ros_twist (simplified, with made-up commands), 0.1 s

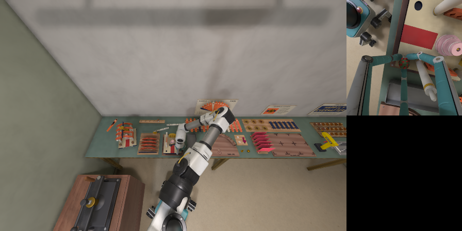R 178 -443 37, 1 4 -100, 25 -97 -4, 12, tips 0 -12 198, 10 6 198, -12 6 197. Base. Head -59 53. Camera 16 -76 1150, 31 -51 -80, -86 -51 0

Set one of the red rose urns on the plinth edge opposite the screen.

twist: {linear: {x: 0.000, y: 0.000, z: 0.000}, angular: {x: 0.00, y: 0.00, z: 0.00}}
gripper: {position: 0.000}
thumb: {thumb_x: 0.000, thumb_y: 0.000, thumb_z: 0.000}
index: {index_x: 0.000, index_y: 0.000, index_z: 0.000}
middle: {middle_x: 0.000, middle_y: 0.000, middle_z: 0.000}
cmd_vel: {linear: {x: 0.000, y: 0.000}, angular: {z: 0.00}}
head: {pan: 0.00, tilt: 0.00}
